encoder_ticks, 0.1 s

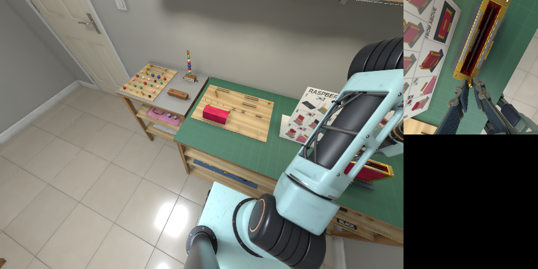R joints 5 51 -53 90 45 62 161, 456 -347 159, 1 0 -100, -78 -62 -1, 13. Torso joints 399. Base. Camera -17 162 720, 47 21 -85, 40 -91 0
2108,2631,1447,3071,2563,2750,3884,13,399,0,0,2048

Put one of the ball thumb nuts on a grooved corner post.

2111,2632,1449,3065,2560,2758,3881,23,399,0,0,2048
